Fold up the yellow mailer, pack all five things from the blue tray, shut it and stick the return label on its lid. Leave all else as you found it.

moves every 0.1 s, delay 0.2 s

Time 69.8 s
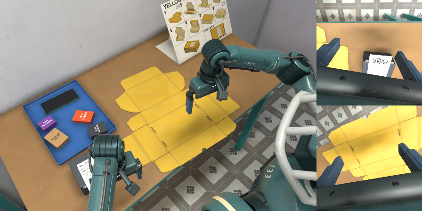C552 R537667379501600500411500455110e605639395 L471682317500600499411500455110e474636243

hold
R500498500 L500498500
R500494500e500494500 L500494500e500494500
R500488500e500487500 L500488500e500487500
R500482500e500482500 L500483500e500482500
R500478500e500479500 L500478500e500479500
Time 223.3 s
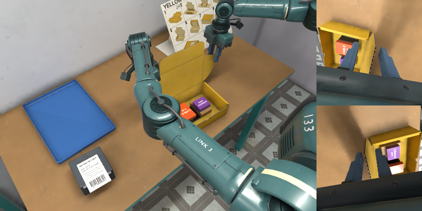C552 R556677449496599488555493417021e629614430 L492676406513599499445508583040e501619333

hold
hold
hold
hold
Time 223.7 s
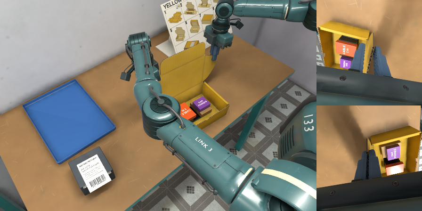C552 R556677449495599488555493417002e629614430 L492676406513599499445508583014e501619333

hold
hold
hold
hold
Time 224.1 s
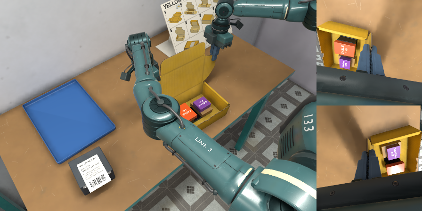C552 R556677449496599488555492417002e629614430 L492676406513599499445508583002e500619333

hold
hold
R500500499
hold
L501499499
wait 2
R500500499500501500500 L501499499500499500500
R502500495502507501500 L503499496501492501500
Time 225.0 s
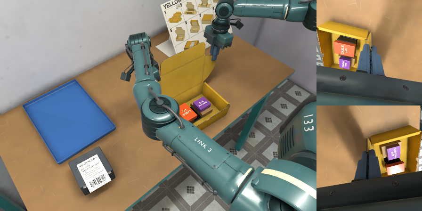C552 R556677449496599488555492417002e629614430 L492676406513599499445508583002e500619333

R504500492503514501500 L506498493502486502500e482494481
R505500490504517502500 L508498491502483502500
R505500490504518502500e515496501 L509499492502482501500
R503500490503518502500e513492500 L509499492503482501500
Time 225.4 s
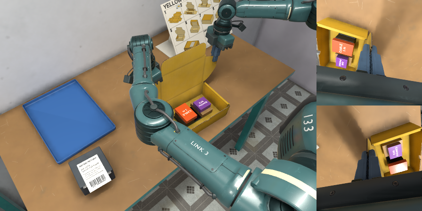C552 R557677447494599491545495411002e632613430 L493676404510599503435505576002e496618328

R503501489503518502500e510494500 L509499492503482501500
R502501489503518502500e509499500 L510499494503483500500
R502501490503517503500 L510499495503483500500
R501502490503517503500 L511500495504482500500
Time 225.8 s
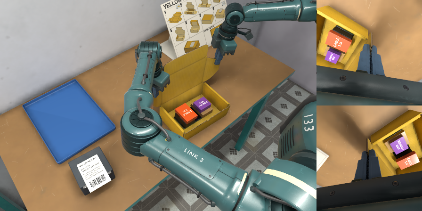C552 R559677442489599499519501402002e638611430 L496676400504599509417498555002e489615320

R501502489503518503500 L511500495504482500500
R500502489503518503500 L511500496504483499500
R499502490503517504500 L511500497504483499500
R499503490502517504500 L512500498504483499500
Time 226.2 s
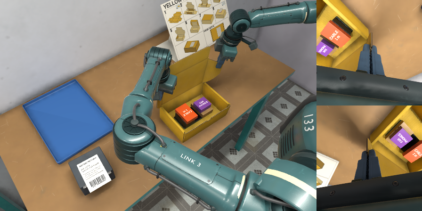C552 R560678438486599507491506401002e642611430 L500676397498599515405493530002e486614315

R498503490502517504500 L512500498504483499500
R498503490502517504500e498498500 L512501498505484498500
R497503490503517504500 L512501499505484498500
R497503491503516505500 L512501500505484498500
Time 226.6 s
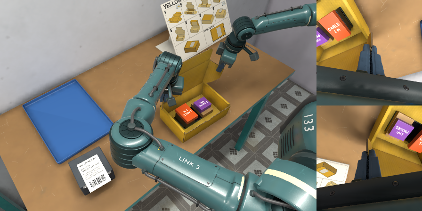C552 R560679433483598514464507407002e644612430 L503677395492598520400491503002e485614313

R497503491502516505500 L513501501505484498500
R496503491502517505500 L513501501505484497500
R495504491502516506500 L512501501506484497500
R494504492502516506500 L512501502506484497500
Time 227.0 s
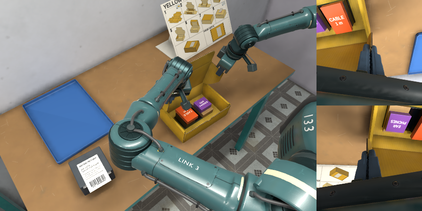C552 R560680429482596522440507420002e643612430 L507678394485596525403492475002e485614313

R494504492502516506500 L512501503506484497500
R494504492502516506500 L512501503506485496500
R494504493503515507500e490502501 L512502503506486497500
R497507492507510508500 L512504499509491500500
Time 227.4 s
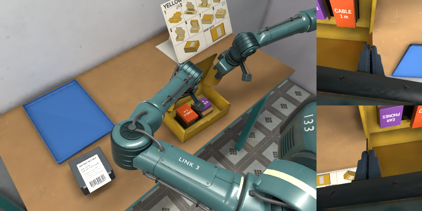C552 R559681426480594528421502439002e640614430 L511679394479593529414496450002e486616314

R501511490512505509500 L512508495512496504500e498506496
R503513489515501509500 L512510493514500506500e497507494
R504515490516499509500 L511512492514502507500
R503516491517499509500 L511514492514503508500
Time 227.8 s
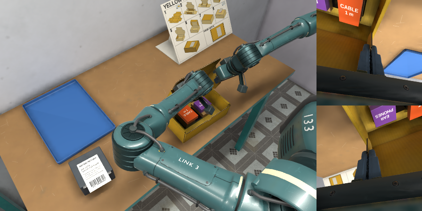C552 R558684422475588540411496454002e639617430 L514682393470588538424502435002e486619314

R503517492518499509500 L510515493515503508500
R503518493517498507500 L509515494514504508500
R503518495518497506500e484523496 L508516494513505509500e505520499
R502519496518497505500 L508517495512506511500
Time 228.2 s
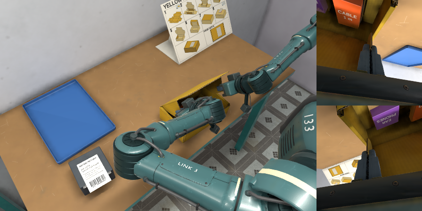C552 R561690418462572558412492453002e638625430 L516688389457571556424505436002e486627312

R501517498517497504500 L507516496510507510500
R500511499511498501500 L507510498506506506500
hold
R497502500
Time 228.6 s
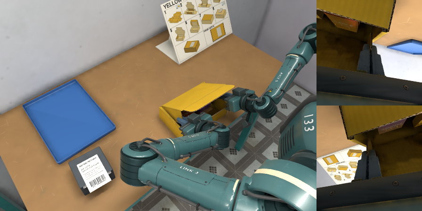C552 R563697416452550572415495447002e634636427 L517695387449550570420503440002e488636312

hold
R497502500501500498540
R497502500501500498540
R498502501501500498540 L506501500
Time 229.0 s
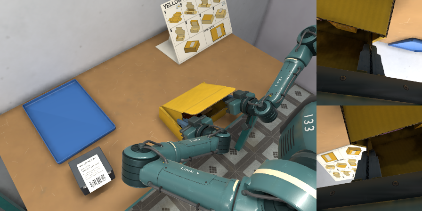C552 R563698416451548573416495447002e633637427 L517696387448547571420503440002e488638312

R499501502501500498540
R499500502501500499540
R499499501501501499540
R500500500501501499540
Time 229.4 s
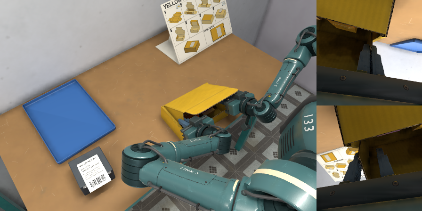C552 R563698416452548573416497446034e633637427 L519696387450548572419503442002e488637312

R500501500500500500540
R500500500500500500540
R501500500500500500540
R500500500500500500535
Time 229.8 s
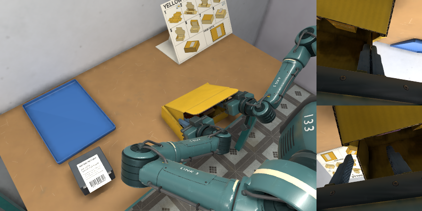C552 R563698416452548574415497447070e632637427 L519696387450548572418503442002e488637312

hold
hold
hold
R502498498500499500500
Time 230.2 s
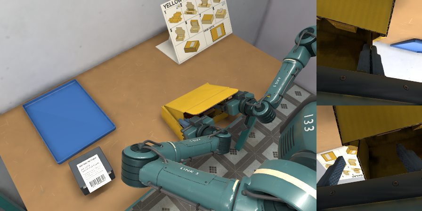C552 R563698416453548574415498447106e632637427 L519696387450548572418503442002e488637312

R510488487500497500500e504494502
R521480479499496499500e517496502
R533485497495494493500e548485503
R541495521491492487500e574467500
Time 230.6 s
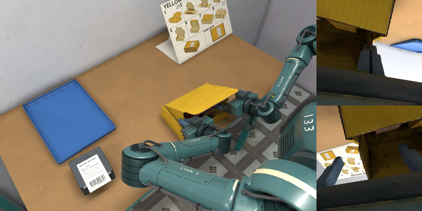C552 R566695412450548572417498444110e633636427 L519696387450548572418503442002e488637312

R540498532488491484500e586461490
R536497533485490482500e578464479
R522494527484489481500e548468483
R506492521485489481500
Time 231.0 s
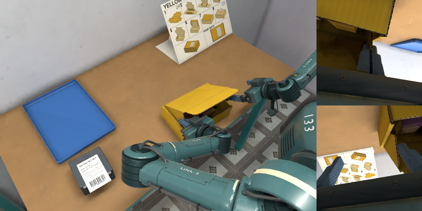C552 R583692421455568557425505434110e661625426 L519696387450548572418503442002e488637312

R498491519485489481500
R497491518484489481500e487487506
R495490520483488481500
R487490523483488482500
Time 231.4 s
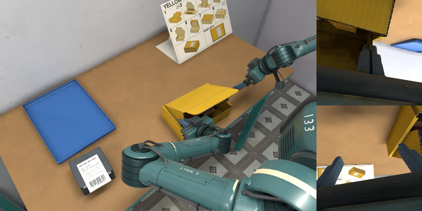C552 R585688431470590532439507421110e673613422 L519696387450548572418503442002e488637312

R475488526484488485500
R463488528486489490500
R454490524487491496500
R448495511487491502500
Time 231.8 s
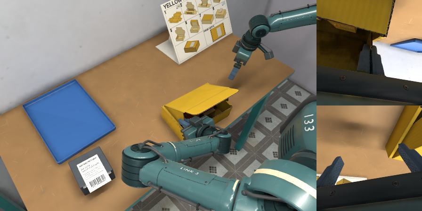C552 R577683442489599505455500411110e658608428 L519696387450548572418503442002e488637312

R446501496486491507500
R447506484486492510500e459518499
R449510476487493512500e465518497
R450512472487493513500e469522494
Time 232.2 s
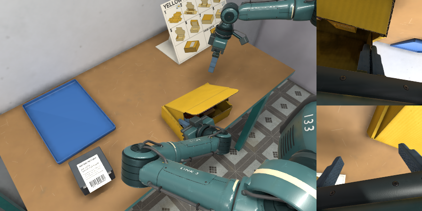C552 R554681444486597482469478408110e633611430 L519696387450548572418503442002e488637312

R452515470487493513500e469527492
R455518467488494512500e471527489
R461522463490495510500e474528488
R470528461493496507500e481525488
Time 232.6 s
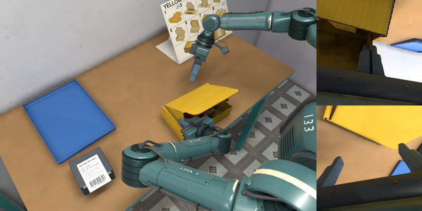C552 R532687431471587460485455412110e618621427 L519696387450548572418503442002e488638312

R481528465496498504500e490520491
R494517478498500502500e498511498
R502507490
hold
